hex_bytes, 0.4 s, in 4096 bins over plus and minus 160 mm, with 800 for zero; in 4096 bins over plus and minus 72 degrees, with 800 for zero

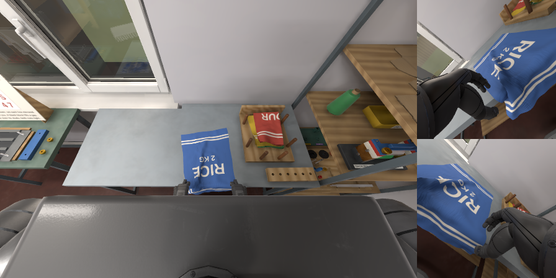R 120 714 97, 0 99 17, 0 -17 99, 40, tips 13 13 104, 20 66 105, 5 66 105, -8 34 56, -18 33 50. L -105 715 97, 0 98 17, -1 17 -98, 41, tips 13 -13 104, 20 -66 105, 5 -66 105, -8 -34 56, -18 -33 50. Base. Head 0 62. Camera 761, 0 88 47, 100 0 0

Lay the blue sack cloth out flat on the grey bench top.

8AEC2885E86580B7277FC80080080080080080080080080080080080080080080085B45985A7A17FF7FE7FB800800800800800800800800800800800800800800800800800800800800
